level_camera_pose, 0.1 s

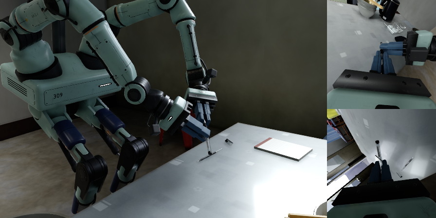R 99 309 790, 81 59 -5, -54 77 35, 8. L 107 288 848, 0 42 -91, -97 -23 -11, 9. Camera 419, -1 28 96, 100 5 0
R525577447581559495446577535008 L527572462500542409403477489009

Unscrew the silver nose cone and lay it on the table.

R525577447581559495446577535000 L527572462500542409410461482000
